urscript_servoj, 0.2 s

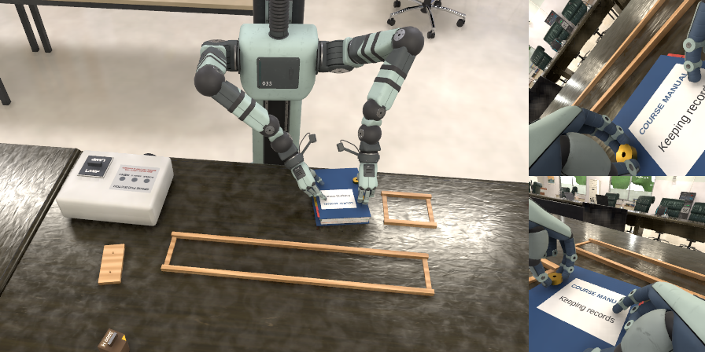R joints 111 3 51 102 15 29 11, 492 142 44, -3 65 -76, 100 7 2, 34, tips 17 8 105, 15 73 106, 5 37 61, -8 34 54. L joints 138 36 19 115 26 14 -26, 523 263 51, 0 0 -100, -100 0 0, 17, tips 13 -25 104, 20 -54 105, 5 -55 105, -8 -34 54. Torso joints 593. Base. Camera 1559 -22 1170, -71 -1 -71, -2 100 0
servoj([1.9303, 0.0447, 0.8923, 1.7831, 0.2680, 0.5118, 0.1957]) # right
rq_move(148) # right
set_thumb([0.017, 0.008, 0.105]) # right
set_index([0.015, 0.073, 0.106]) # right
set_middle([0.005, 0.037, 0.061]) # right
set_ring([-0.008, 0.034, 0.054]) # right
servoj([2.4043, 0.6356, 0.3393, 2.0049, 0.4582, 0.2426, -0.4565]) # left
rq_move(202) # left
set_thumb([0.013, -0.025, 0.104]) # left
set_index([0.020, -0.054, 0.105]) # left
set_middle([0.005, -0.055, 0.105]) # left
set_ring([-0.008, -0.034, 0.054]) # left
set_torso([0.593])
set_base([0.000, 0.000, 0.0000])

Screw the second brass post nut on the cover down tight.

servoj([1.9159, 0.0353, 0.8857, 1.7706, 0.2711, 0.4973, 0.1925]) # right
rq_move(134) # right
set_thumb([0.012, 0.005, 0.105]) # right
set_index([0.012, 0.074, 0.106]) # right
servoj([2.4109, 0.7430, 0.2614, 1.9064, 0.2115, -0.0225, -0.9926]) # left
rq_move(253) # left
set_thumb([0.014, -0.040, 0.099]) # left
set_index([0.019, -0.048, 0.103]) # left
set_middle([0.005, -0.047, 0.102]) # left
set_ring([-0.008, -0.034, 0.052]) # left
set_base([0.000, 0.000, -0.0003])
